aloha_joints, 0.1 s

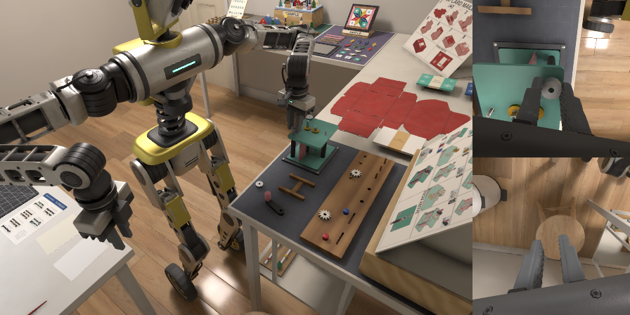R joints 70 92 -69 130 -89 90 8, 301 -358 194, 0 0 -100, -50 87 0, 20. L joints 42 71 -50 137 -104 96 146, 293 258 139, 0 -1 -100, -100 7 0, 22. Torso joints 443. Base. Camera 763 -420 715, -57 50 -65, 71 70 -8
[0.727, 1.241, -0.872, 2.398, -1.820, 1.668, 2.552, 0.20, 1.225, 1.600, -1.207, 2.263, -1.551, 1.576, 0.144, 0.18, 0.443, 0.000, 0.000, 0.000]

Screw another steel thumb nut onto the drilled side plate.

[0.716, 1.242, -0.877, 2.395, -1.832, 1.654, 2.548, 0.01, 1.225, 1.600, -1.207, 2.263, -1.551, 1.576, 0.144, 0.18, 0.443, 0.000, 0.000, 0.000]
